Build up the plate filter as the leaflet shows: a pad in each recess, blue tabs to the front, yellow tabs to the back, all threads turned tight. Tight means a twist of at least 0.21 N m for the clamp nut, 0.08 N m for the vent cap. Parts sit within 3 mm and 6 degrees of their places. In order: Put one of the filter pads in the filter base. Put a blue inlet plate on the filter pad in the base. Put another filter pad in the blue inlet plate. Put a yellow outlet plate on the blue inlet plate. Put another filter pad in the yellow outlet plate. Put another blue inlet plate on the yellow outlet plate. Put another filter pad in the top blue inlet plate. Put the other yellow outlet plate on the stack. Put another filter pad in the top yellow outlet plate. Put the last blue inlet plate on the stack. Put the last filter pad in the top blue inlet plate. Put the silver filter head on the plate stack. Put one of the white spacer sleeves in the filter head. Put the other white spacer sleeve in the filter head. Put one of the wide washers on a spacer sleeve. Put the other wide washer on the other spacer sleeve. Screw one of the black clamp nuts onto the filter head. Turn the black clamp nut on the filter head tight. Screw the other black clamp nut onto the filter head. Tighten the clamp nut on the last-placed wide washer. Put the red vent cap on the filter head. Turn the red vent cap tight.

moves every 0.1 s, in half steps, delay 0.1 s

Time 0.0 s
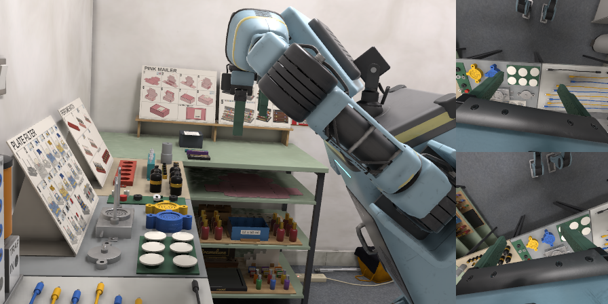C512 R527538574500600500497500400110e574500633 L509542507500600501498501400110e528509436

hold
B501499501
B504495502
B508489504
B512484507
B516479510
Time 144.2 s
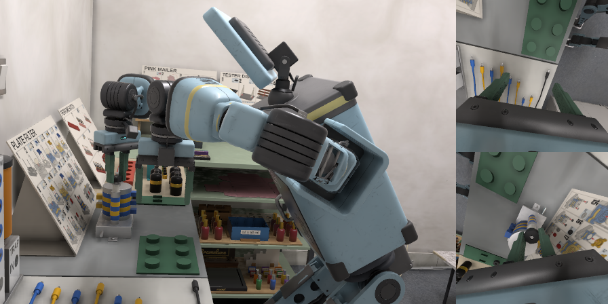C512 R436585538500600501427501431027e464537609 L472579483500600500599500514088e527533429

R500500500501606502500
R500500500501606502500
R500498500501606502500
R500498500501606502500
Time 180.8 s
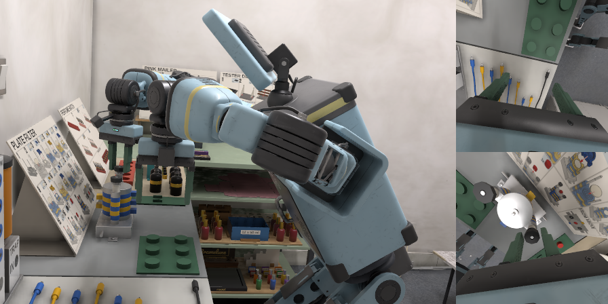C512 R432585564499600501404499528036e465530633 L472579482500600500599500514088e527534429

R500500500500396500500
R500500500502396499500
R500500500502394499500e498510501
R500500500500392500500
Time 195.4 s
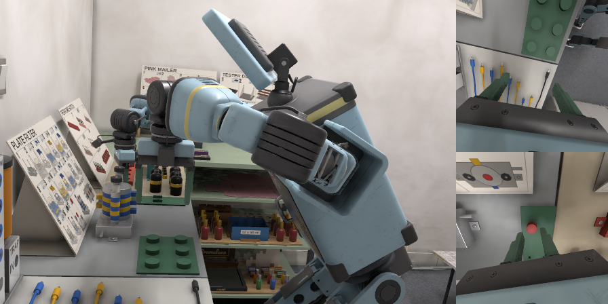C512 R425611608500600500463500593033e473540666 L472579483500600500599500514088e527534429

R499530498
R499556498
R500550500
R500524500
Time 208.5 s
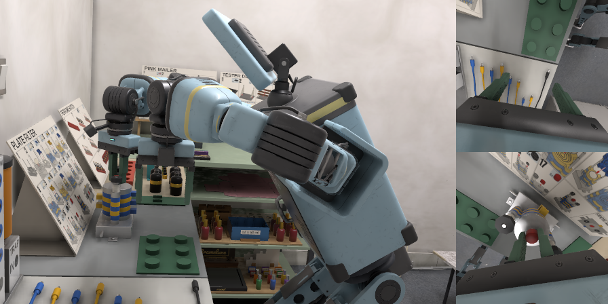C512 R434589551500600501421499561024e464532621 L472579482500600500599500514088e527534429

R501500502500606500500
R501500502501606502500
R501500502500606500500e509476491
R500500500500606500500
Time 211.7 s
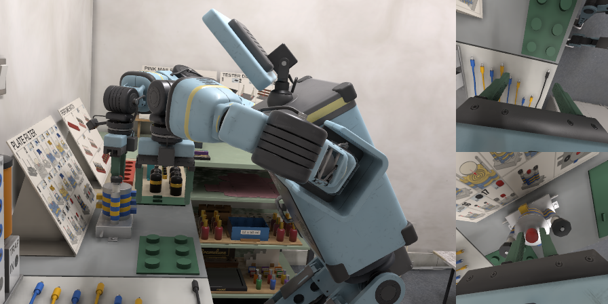C512 R434589551499600501509499600031e467526620 L472579482500600500599500514088e527534429

R500500500499396498500
R500500500499396498500
R500500500500396500500
R500500500500396500500e497510502
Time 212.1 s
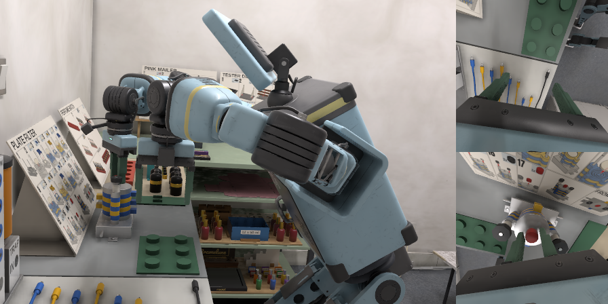C512 R434589551500600501430499571031e465530621 L472579483500600500599500514088e527534429

R500500500500396500500
R500500500500398500500
R500500500500396500500
R498500501500396500500
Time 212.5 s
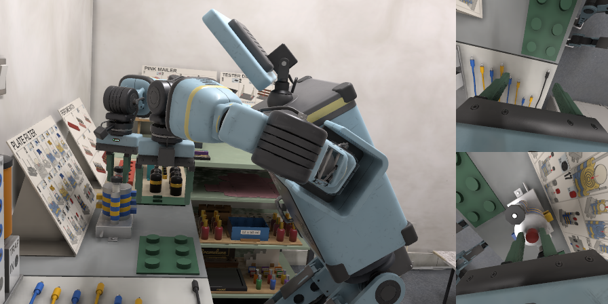C512 R434589551499600501400499503031e464533622 L472579482500600500599500514088e527534429

R500500500502396499500
R500500500502396499500e498508497
R500500500500396500500
R500500500500396500500
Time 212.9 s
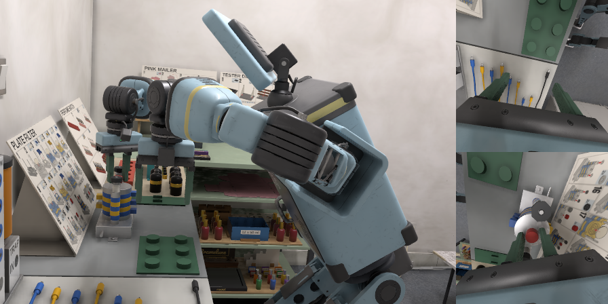C512 R434589551499600501426500433031e463536622 L472579482500600500599500514088e527534429

R500502500500396500500
R500500500500396500500
R500500500502396499500e499506498
R500500500502396499500
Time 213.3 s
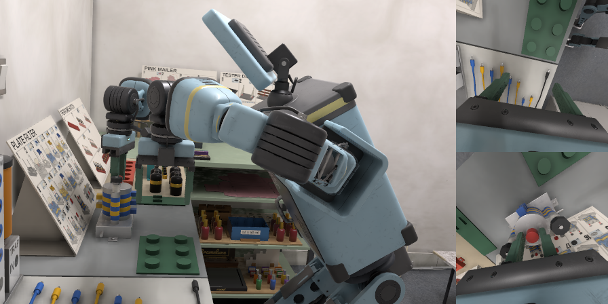C512 R434589551499600501494501400031e463539622 L472579482500600500599500514088e527534429

R500500500500398500500
R500500500500396500500
R500500500502418499500
R500500500502460499500
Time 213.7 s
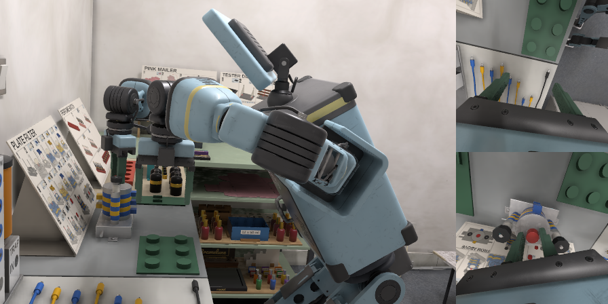C512 R434589551499600501564501423031e462541623 L472579483500600500599500514088e527534429

R500500500500490500500
hold
R500500500500500500486
hold
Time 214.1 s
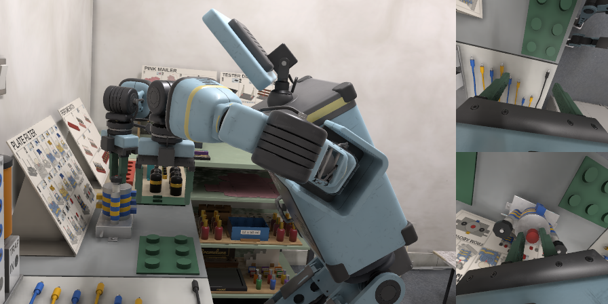C512 R434589551499600501571501430029e462541622 L472579483500600500599500514088e527534429

hold
hold
R498500501500524500500
R500500500500564500500e503488500
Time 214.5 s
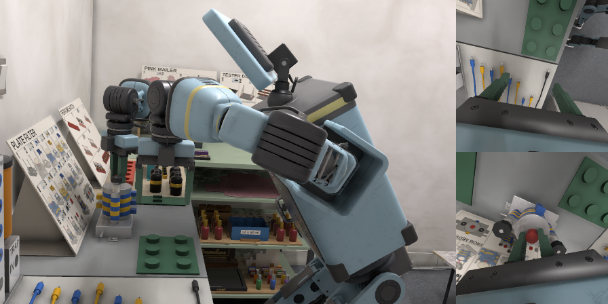C512 R434589551500600501570501428024e462541622 L472579482500600500599500514088e527534429

R498500501500592500500
R498500501500604500500
R498500501501606502500
R498500501501604502500
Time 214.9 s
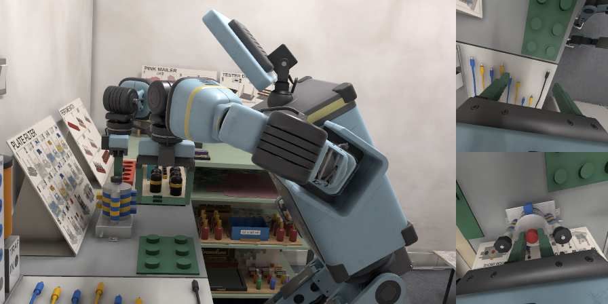C512 R434589551500600501520501402024e462539622 L473579482500600500599500514088e527534429

R498500501498604501500
R498500501501606502500e504484499
R498500501501604502500
R498500501500604500500
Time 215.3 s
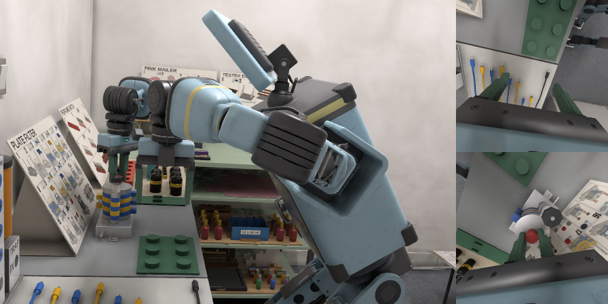C512 R434589551500600501446501416024e463537622 L472579482500600500599500514088e527534429

R500500503500604500500
R500500503501606502500
R500500503501606502500e506482501
R500500503501604502500
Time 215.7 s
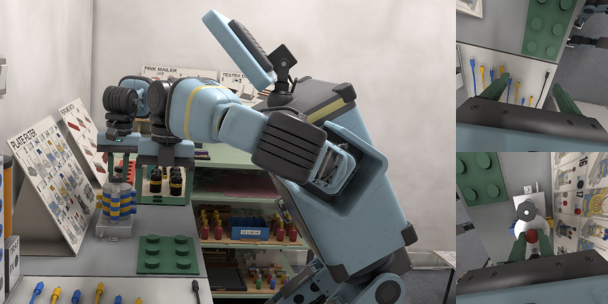C512 R434589551500600501401500487024e463535622 L472579482500600500599500514088e527534429

R500500503500604500500
R500500503500606500500
R501500502501604502500e508478497
R501500502501604502500
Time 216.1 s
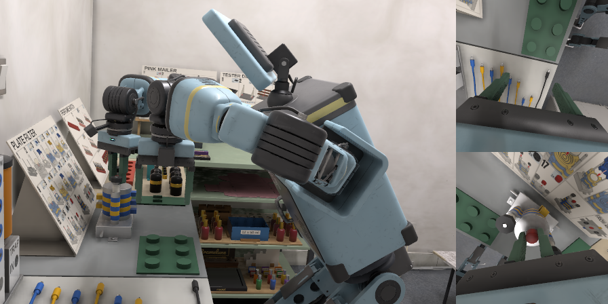C512 R434589551500600501419499559024e464532621 L472579482500600500599500514088e527534429

R501500502500604500500
R501500502500604500500
R501500502502604499500
R501500502502602499500
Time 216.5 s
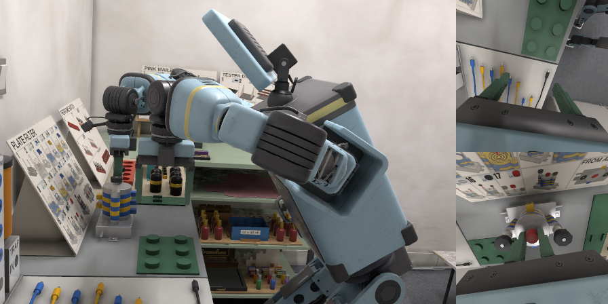C512 R433589551499600501484499599024e466529621 L472579482500600500599500514088e527534429

R501500502501604502500e509478491
R501500502501606502500
R503500500500604500500
R503500500500604500500
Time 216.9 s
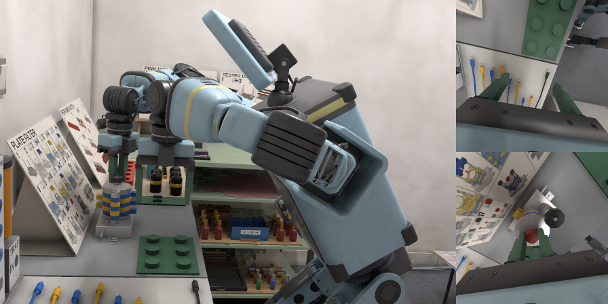C512 R433589551499600501548500587024e467525620 L472579482500600500599500514088e527534429

R503500500500604500500e511476487
R502500499500602500500
R502500499500604500500
R500500500500604500500
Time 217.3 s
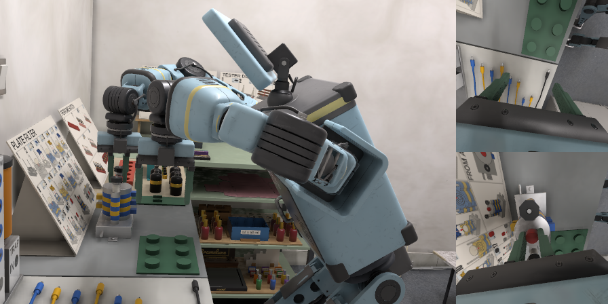C512 R434589551499600501598501520024e469520618 L472579483500600500599500514088e527534429

R500500500500580500500
R500500500500540500500
hold
hold
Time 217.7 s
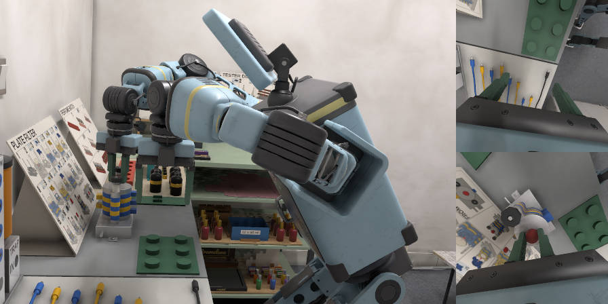C512 R434589551499600501596501474024e471517616 L472579483500600500599500514088e527534429

R500500500500500500510
R500500500500500500507
hold
hold
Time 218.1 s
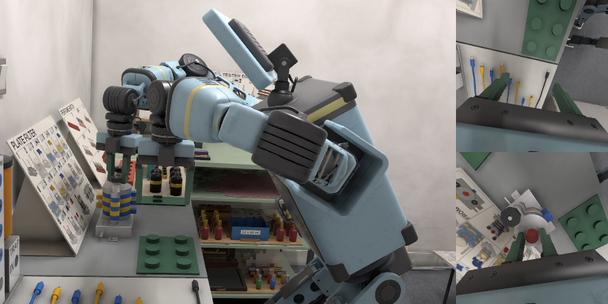C512 R434589551499600501596501474031e471517616 L472579482500600500599500514088e527534429

R500500500500492500500
R500500500500456500500
R500500500500416500500
R500500500500398500500
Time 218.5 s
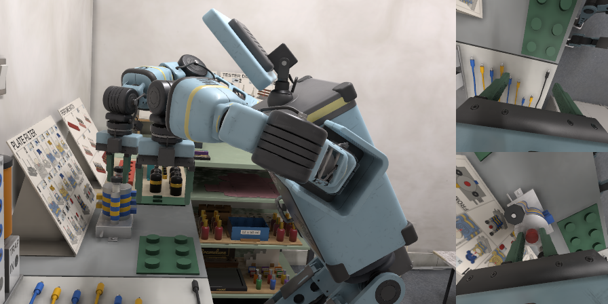C512 R434589551499600501599501487031e471518616 L472579482500600500599500514088e527534429

R500500500502394499500
R500500500502394499500e492518506
R500500500499394498500
R500500500499394498500
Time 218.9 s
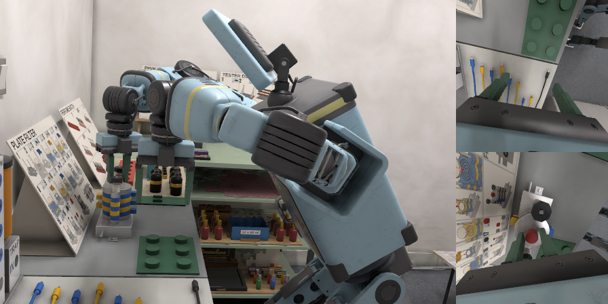C512 R434589551499600502574499567031e468523618 L472579482500600500599500514088e527534429

R500500500500394500500
R500500500500394500500
R500500500500394500500e494512502
R500500500500394500500
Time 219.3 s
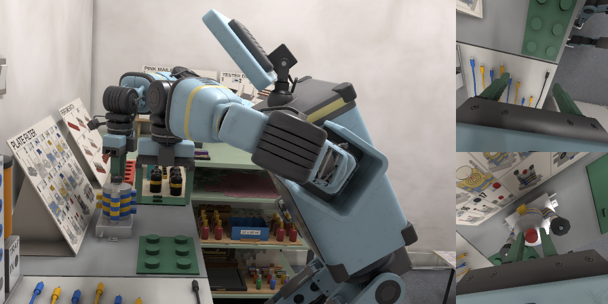C512 R434589551500600501505499600031e466527620 L472579482500600500599500514088e527534429

R500500500500394500500
R500500500500394500500
R500500500500394500500
R500500500502394499500
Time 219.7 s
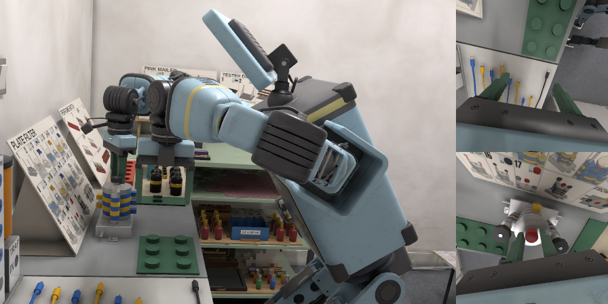C512 R434589551499600501433499574031e465530621 L472579483500600500599500514088e527534429

R499500498500394500500
R500500500499394498500e497510502
R500500500500394500500
R500500500500394500500
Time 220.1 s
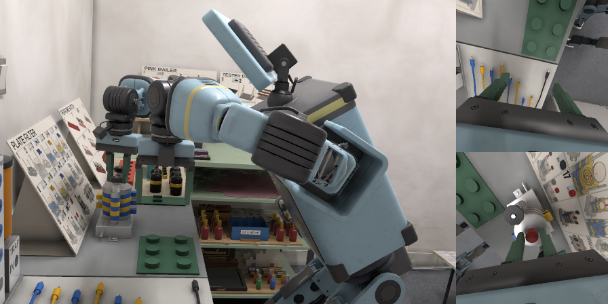C512 R434589551499600501400499505031e464534622 L472579482500600500599500514088e527534429

R500500500502396499500
R500500500502396499500
R502500499500392500500
R500502500500394500500e497508500
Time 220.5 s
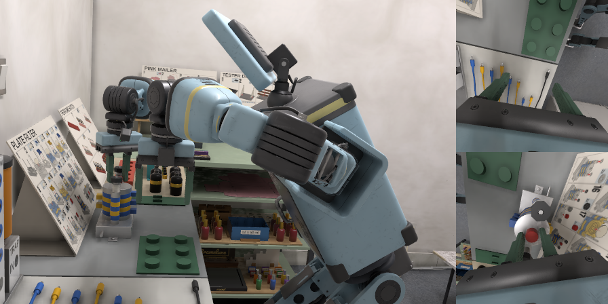C512 R434589551499600501426500433031e463536622 L472579482500600500599500514088e527534429

R498500501500402500500
R500500500500436500500
hold
R500500500
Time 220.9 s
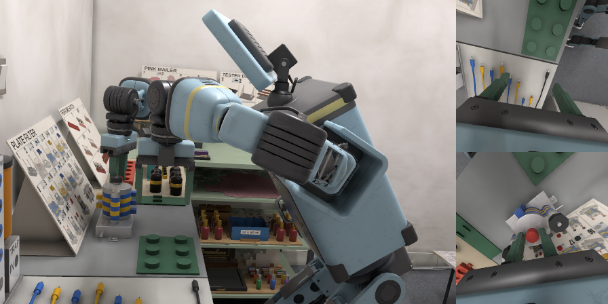C512 R434589551499600501473501404031e463538622 L472579482500600500599500514088e527534429

R500500500500500500486
hold
R500500500
hold
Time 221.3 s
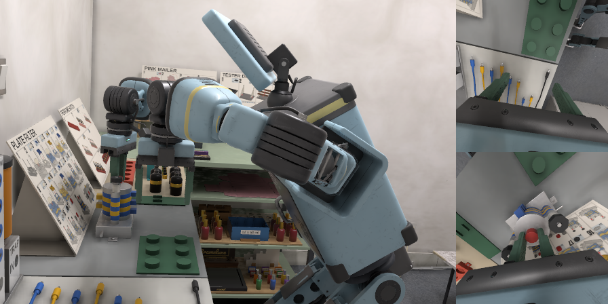C512 R434589551499600501474501403024e463538622 L472579482500600500599500514088e527534429

R500500500502508499500
R500500500500544500492
R500500500500582500500
R501500502500598500500
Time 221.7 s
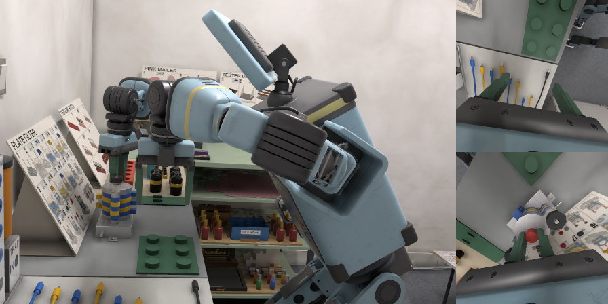C512 R434589551499600501454501411024e463538622 L472579482500600500599500514088e527534429

R500500500500602500500e504484499
R500500500500604500500
R500500500500604500500
R500500500500602500500
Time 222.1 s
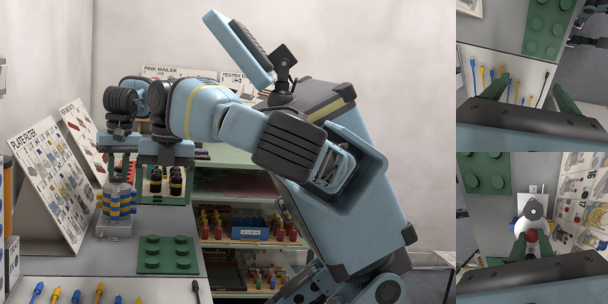C512 R434589551500600501406500467024e463536622 L472579483500600500599500514088e527534429

R500500500500604500500
R500500500500604500500e505482496
R500500500501604502500
R500500500501604502500
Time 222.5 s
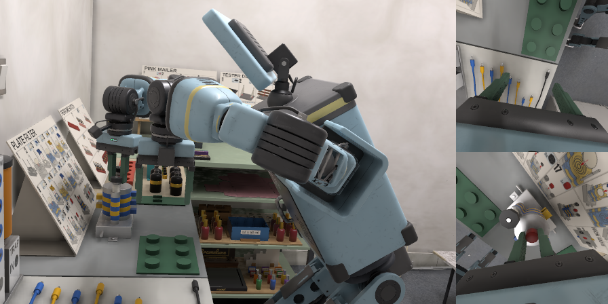C512 R434589551500600501409499541024e464533621 L472579483500600500599500514088e527534429

R500500500500604500500
R500500500500602500500
R500500500501604502500
R500500500501604502500e509478496
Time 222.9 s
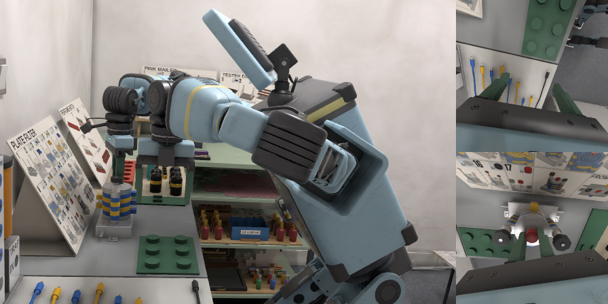C512 R434589551500600501463499593024e465530621 L472579483500600500599500514088e527534429

R500500500500604500500
R500500500501602502500
R500498500501604502500
R500498500500604500500
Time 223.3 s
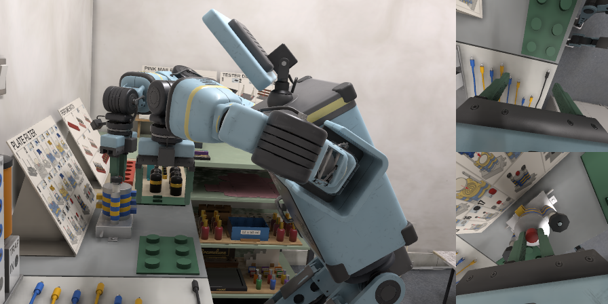C512 R434589551499600501538499593024e467526620 L472579482500600500599500514088e527534429

R500498500500602500500e511476492
R501498502500594500500
R501498502500580500500
R501498502500550500500
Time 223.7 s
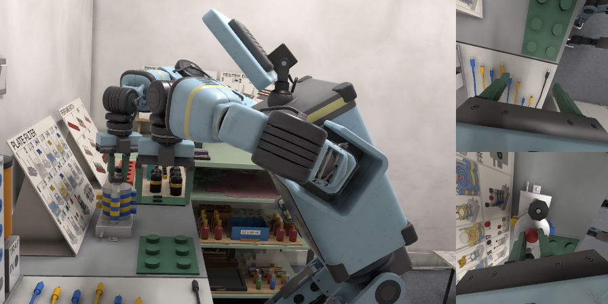C512 R434589551499600501585500552024e468522618 L472579482500600500599500514088e527534429

hold
hold
hold
R501498502502502499510
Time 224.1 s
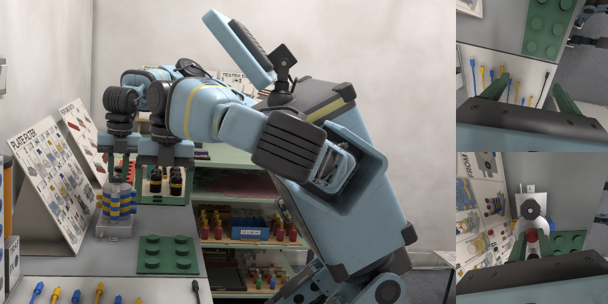C512 R434589551499600501595500533024e469521618 L472579482500600500599500514088e527534429

R501498502502502499507
R500500500
hold
R500492500
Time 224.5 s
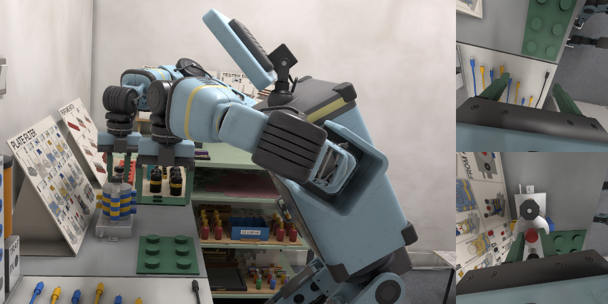C512 R434589551500600501595500532031e469521618 L472579483500600500599500514088e527534429

R500472500
R503456508
R511452519
R525452541
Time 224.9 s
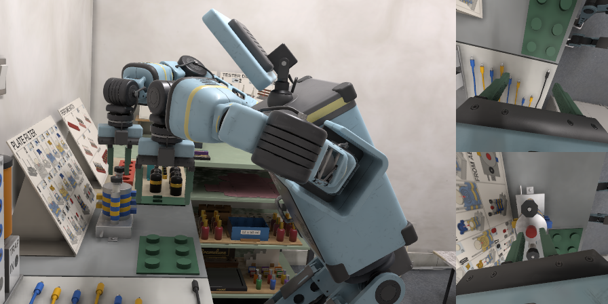C512 R434584551500600501595500532031e470519618 L472579482500600500599500514088e527534429

R537454565e518468576
R544456579e515484596
R547458582e512500602
R540464570e512508585
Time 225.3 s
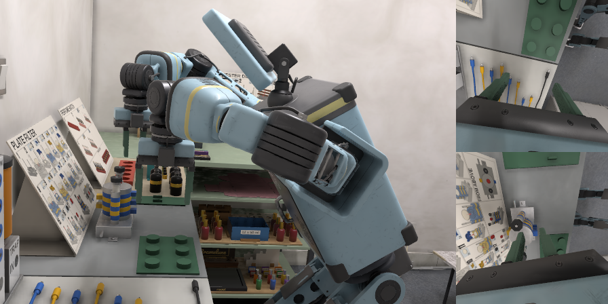C512 R441574564499600501595500532031e473513633 L472579482500600500599500514088e527534429

R529470551e509510560
R517480530e503512535
R505490511e499508513
hold
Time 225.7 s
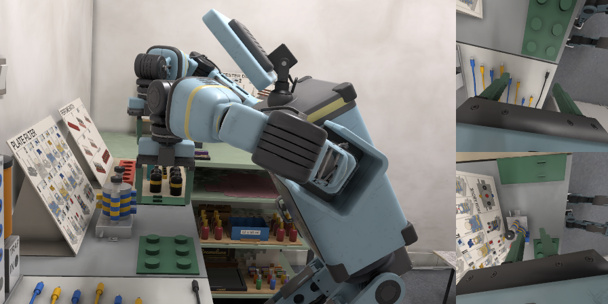C512 R448567576499600501595500532031e475515647 L472579483500600500599500514088e527534429

hold
hold
hold
hold
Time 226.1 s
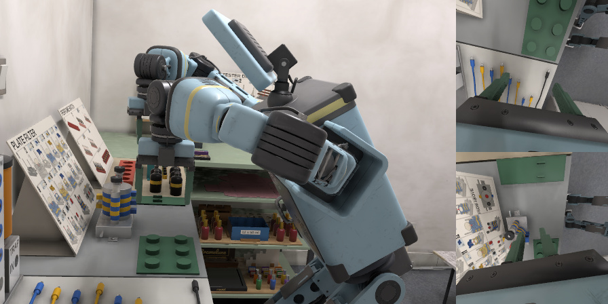C512 R448567576500600501595500532031e475515647 L472579482500600500599500514088e527534429

hold
hold
hold
hold
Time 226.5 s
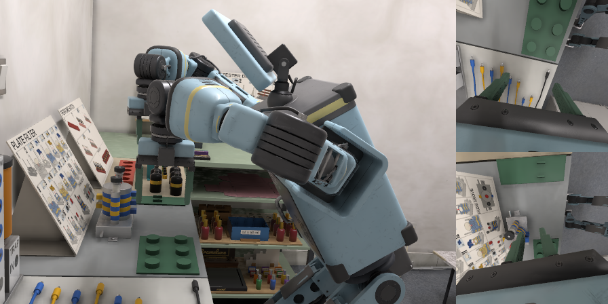C512 R448567576500600501595500532031e475515647 L472579482500600500599500514088e527534429

hold
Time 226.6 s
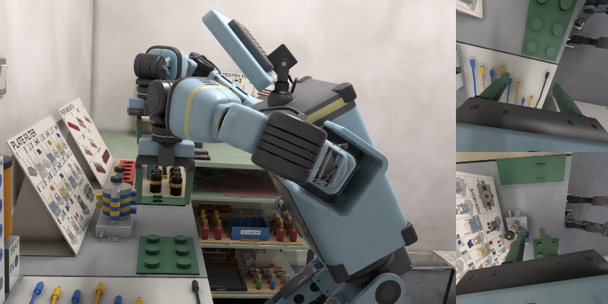C512 R448567576500600501595500532031e475515647 L472579482500600500599500514088e527534429

hold
hold
hold
hold
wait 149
done
